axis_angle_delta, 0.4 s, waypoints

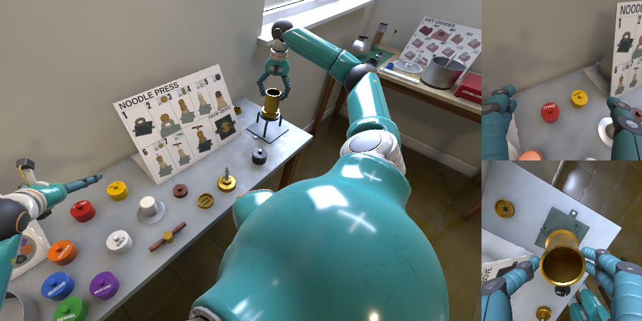R 488 -495 183, 0 -1 -100, -84 -54 1, 58, tips 0 -39 145, 12 36 147, -12 37 147. L 552 246 198, 71 -38 -60, -47 -88 0, 126, tips 0 75 145, 12 -74 147, -12 -74 147. Base. Camera -2 208 691, 46 -51 -73, -71 -71 5

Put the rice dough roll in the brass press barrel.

right position: 0.0 0.0 2.0; rotation: 0.10 -0.02 1.00 0.9; gripper: 6.5; thumb: 0.0 -0.2 0.0; index: 0.0 0.5 0.0; middle: 0.0 0.4 0.0
left position: 0.1 0.0 0.1; rotation: 0.55 -0.65 0.53 0.3
base: 0.0 0.0 0.0
